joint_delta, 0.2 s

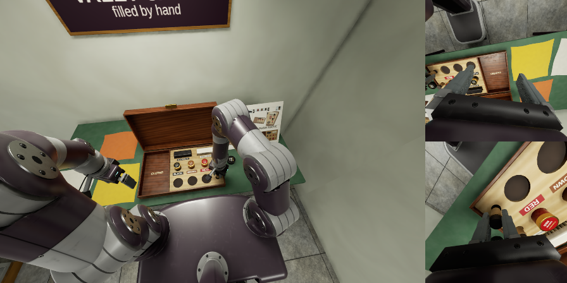R joints -21 31 41 107 -2 -1 59, 323 -85 885, 1 0 -100, 57 82 1, 27. L joints 35 -12 23 130 0 39 -55, 251 322 1124, 1 1 -100, 34 94 1, 94. Torso joints 806. Base. Head -8 55. Camera 13 -9 1671, 57 -8 -82, -14 -99 0

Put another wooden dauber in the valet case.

R498505512486517497484496 B500500500
